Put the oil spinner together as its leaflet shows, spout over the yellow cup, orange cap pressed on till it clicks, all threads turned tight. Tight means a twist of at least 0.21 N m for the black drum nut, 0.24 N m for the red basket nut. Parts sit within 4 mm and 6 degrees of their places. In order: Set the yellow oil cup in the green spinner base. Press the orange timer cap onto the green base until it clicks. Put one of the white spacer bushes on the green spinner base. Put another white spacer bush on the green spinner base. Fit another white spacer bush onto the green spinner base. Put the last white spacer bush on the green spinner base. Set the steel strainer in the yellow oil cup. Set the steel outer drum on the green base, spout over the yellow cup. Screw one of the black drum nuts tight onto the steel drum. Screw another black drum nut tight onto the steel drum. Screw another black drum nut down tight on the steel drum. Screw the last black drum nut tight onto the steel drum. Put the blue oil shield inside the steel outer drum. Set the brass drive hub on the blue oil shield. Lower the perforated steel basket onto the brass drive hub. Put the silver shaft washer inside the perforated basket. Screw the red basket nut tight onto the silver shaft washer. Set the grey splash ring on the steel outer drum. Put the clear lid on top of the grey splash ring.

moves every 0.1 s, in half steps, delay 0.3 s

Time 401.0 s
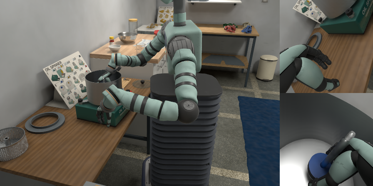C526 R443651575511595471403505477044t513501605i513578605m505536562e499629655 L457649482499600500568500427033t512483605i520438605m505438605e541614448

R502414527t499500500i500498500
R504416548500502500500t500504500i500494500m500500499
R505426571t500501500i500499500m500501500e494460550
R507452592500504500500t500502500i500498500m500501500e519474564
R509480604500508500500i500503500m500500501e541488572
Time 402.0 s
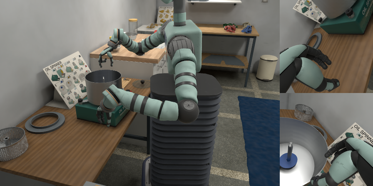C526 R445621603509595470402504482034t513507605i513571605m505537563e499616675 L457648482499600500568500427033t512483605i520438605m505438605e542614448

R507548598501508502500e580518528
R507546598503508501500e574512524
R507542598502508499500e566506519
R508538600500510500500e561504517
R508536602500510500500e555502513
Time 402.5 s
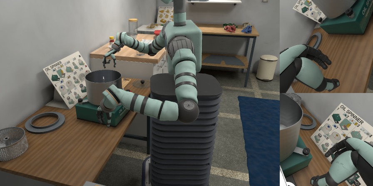C526 R446632628507595469401504489034t513507605i513571605m505537563e521621687 L457649482499600500568500427033t512483605i520438605m505438605e542614448

R508534602501508502500e546502508
R506536601503508501500e538502504
R507540598502508499500e529504502
R506544597500508500500e523506497
R507552592e513508495
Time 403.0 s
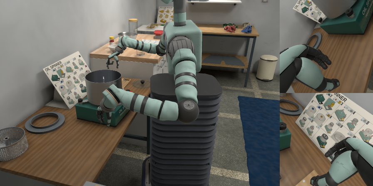C526 R448644659504595468400503497034t513507605i513571605m505537563e538622691 L457648482499600500568500427033t512483605i520438605m505438605e541614448

R507558588e503510492
R505568578e494516485
R503574561
R503568535
R501552514
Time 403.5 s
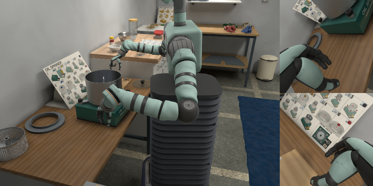C526 R449656683503595468400504502034t513507605i513571605m505537563e543624691 L457648482499600500568500427033t512483605i520438605m505438605e541614448

R501526502
R501506497
hold
hold
hold
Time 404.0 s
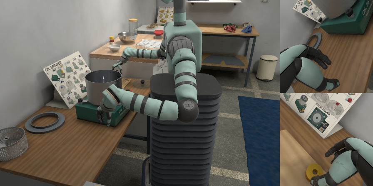C526 R450674695503595468400503502034t513507605i513571605m505537563e540628687 L457648482499600500568500427033t512483605i520438605m505438605e541614448

hold
R499496498
hold
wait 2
R502516499
R503532497502500499500
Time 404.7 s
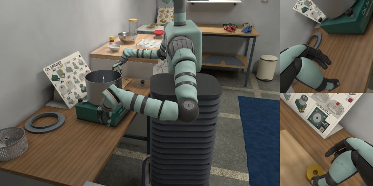C526 R449674695503595469400504502034t513507605i513571605m505537563e540628686 L457648482499600500568500427033t512483605i520438605m505438605e541614448

R501534497
R501530497t500502500i500497500
R502528499t500504500i500494500
R502524499501500502500t500504500
R502514499t500504500i500495500
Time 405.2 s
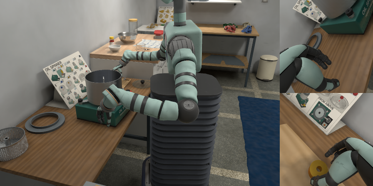C526 R449681694503595469400504502034t513507605i513571605m505537563e539629684 L457648482499600500568500427033t512483605i520438605m505438605e541614448

Rt500504500i500495500
Rt500504500i500495500
Rt500504500i500495500
Rt500504500i500501500
Rt500504499i500496499m500500499
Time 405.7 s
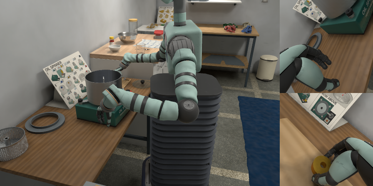C526 R449686694502595469400503502025t513513605i513564605m505537563e538631682 L457648482499600500568500427033t512483605i520438605m505438605e541614448

Rt501509498i501491498m500500497
Rt501513497i502486497
Rt501512498m500500497
Rt500511498i501488498m500500497
Rt500506499i500493499
Rt500505500i500494500m500500497
hold
Rm500500498
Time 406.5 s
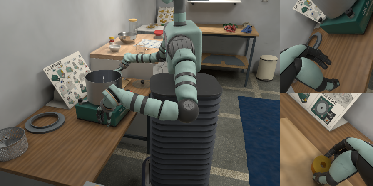C526 R449686694502595469400503502021t513515604i513562605m505537558e538631682 L457648482499600500568500427033t512483605i520438605m505438605e541614448

Rt501506499m500501498
Rt501507499i501493499
Rt501508499
Ri501492498m500500499
hold
Rm500500499
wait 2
R503476497
R501456487
R499450460t501509499i500491499m500500499
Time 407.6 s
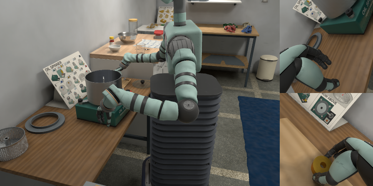C526 R449686694502595469400503502022t513514605i513561605m505538554e538631682 L457648482499600500568500427033t512483605i520438605m505438605e541614448

R496450431t501511498i500489498e516506498
R496458413t501513498i501487498e511512489
R495466405t501515497i502486497e505514485
R494470403t502517497i503484496
R495474405t502519496i503482495
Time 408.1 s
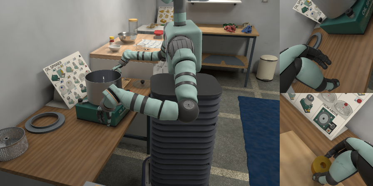C526 R449676686502595470400503502022t513515605i512561605m505538553e542631684 L457648482499600500568500427033t512483605i520438605m505438605e541614448

R493474406
R495474412
R495476429e484516476
R498482451
R500490474
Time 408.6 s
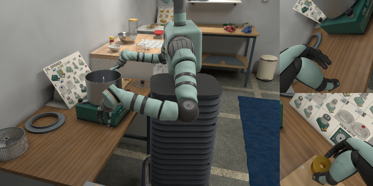C526 R447669659502595470400503503021t513515605i513561605m505538552e542635679 L457648482500600500568500427033t512483605i520438605m505438605e541614448

hold
hold
hold
hold
B500500499
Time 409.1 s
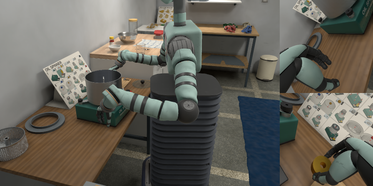C526 R446666647502595470400503502021t513515605i513561605m505538552e539637675 L457648482499600500568500427033t512483605i520438605m505438605e541614448

B499504494
B499511484
B498518473
R501494493500500500500 B497526462
B497533453
